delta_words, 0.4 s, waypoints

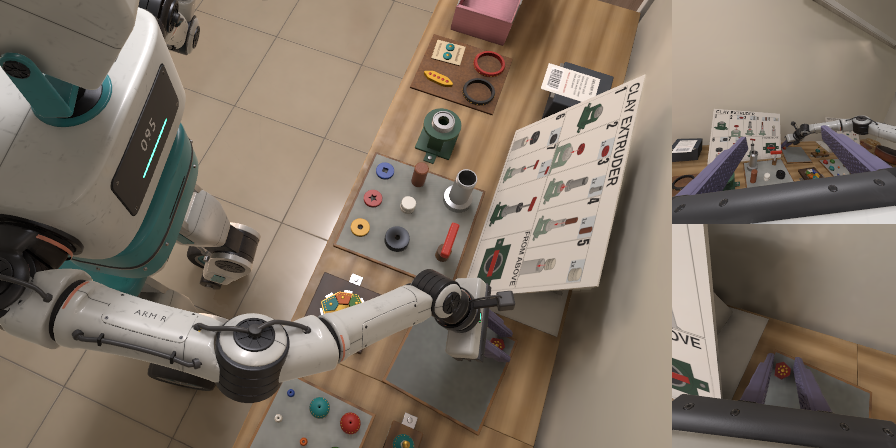R 309 980 202, 60 79 -13, -22 0 -98, 35. L -80 621 709, 68 7 -73, -67 -33 -66, 128. Base. Camera 1011, 0 91 41, 100 -1 0

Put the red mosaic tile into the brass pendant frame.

R up 2 close 17
